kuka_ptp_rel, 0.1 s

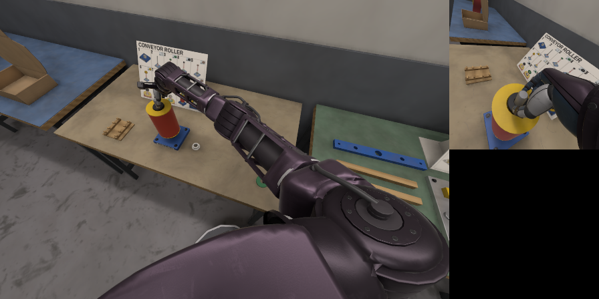R joints 66 1 -50 45 41 -54 39, 690 52 236, 0 37 -93, 100 2 0, 20, tips 12 17 105, 12 62 106, 5 37 62, -8 34 55, -18 32 50. Torso joints 767. Base. Camera 116 -25 693, 49 -19 -85, -36 -93 0

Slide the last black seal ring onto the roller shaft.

GRIP(4.3)
SET_thumb({thumb_x 1.0, thumb_y 17.4, thumb_z -4.0})
SET_index({index_x 2.1, index_y -17.7, index_z -4.0})
SET_middle({middle_x 0.0, middle_y 0.1, middle_z -1.4})
SET_little({little_x -0.3, little_y 1.0, little_z -1.1})
